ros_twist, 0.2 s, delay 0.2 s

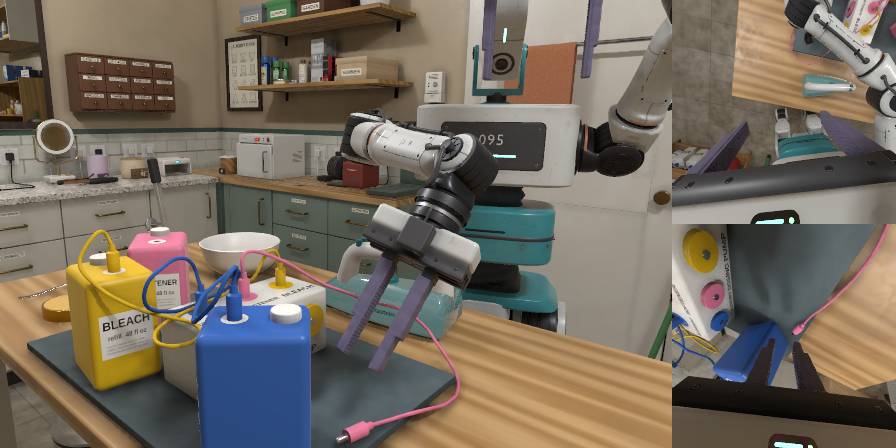R 714 -85 965, 51 -34 -79, 19 94 -28, 32. L 366 72 1297, 0 0 -100, 0 -100 0, 128. Base. Camera 1211 70 1224, -91 -35 -21, -36 93 1

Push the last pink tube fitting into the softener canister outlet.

right_twist: {linear: {x: 0.031, y: 0.006, z: -0.071}, angular: {x: 0.39, y: -0.21, z: -0.29}}
right_gripper: {position: 0.032}
left_twist: {linear: {x: 0.000, y: 0.000, z: 0.000}, angular: {x: 0.00, y: 0.00, z: 0.00}}
left_gripper: {position: 0.128}
cmd_vel: {linear: {x: 0.000, y: 0.000}, angular: {z: 0.00}}
